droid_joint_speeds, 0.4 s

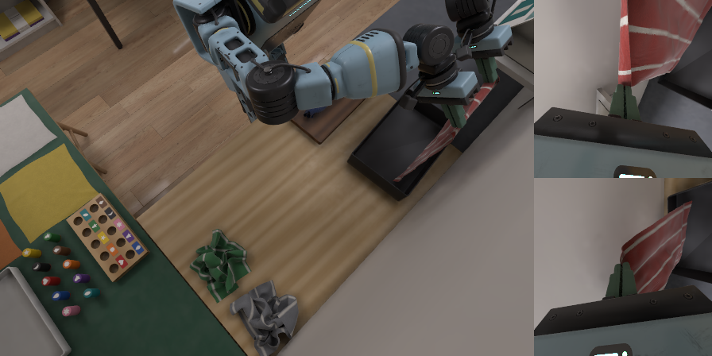R joints 136 20 -93 86 -110 71 -20, 657 -46 379, 72 13 -68, -69 4 -72, 2. L joints 127 28 -82 96 56 -90 -25, 642 138 355, 73 12 -68, -69 4 -73, 2. Torso joints 425. Base. Camera 607 -602 1004, -23 23 -94, 70 71 0

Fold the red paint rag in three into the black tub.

[0.01, 0.00, 0.01, -0.02, 0.02, 0.01, -0.03, 0.97, 0.00, 0.00, 0.00, -0.01, 0.00, 0.00, -0.01, 1.00, 0.000, 0.000, 0.000, 0.000]
